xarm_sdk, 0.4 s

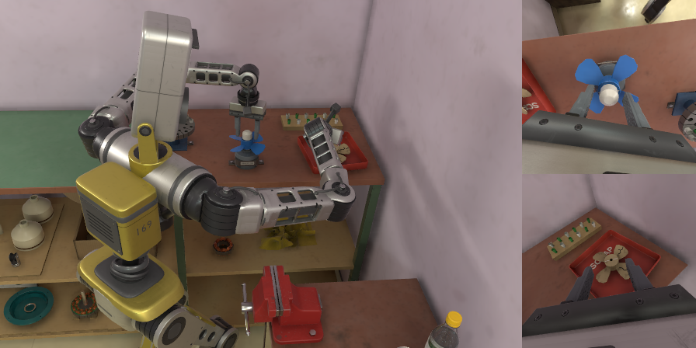R 680 -128 124, 80 20 -57, 24 -97 0, 58. L 509 88 120, 0 -1 -100, -42 91 -1, 52. Base. Camera -559 -780 1006, 64 48 -61, 63 -78 5
right.set_servo_cartesian([680.0, -128.1, 123.7, -179.8, -55.1, 13.7])
right.set_gripper_position(448)
left.set_servo_cartesian([508.9, 87.6, 120.2, -179.7, -0.1, -154.9])
left.set_gripper_position(399)
base.move(0.0, 0.0, 0.0)

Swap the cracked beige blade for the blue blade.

right.set_servo_cartesian([680.0, -128.1, 123.8, -179.8, -55.1, 13.8])
left.set_servo_cartesian([508.7, 87.2, 120.3, -179.8, -0.1, -103.4])
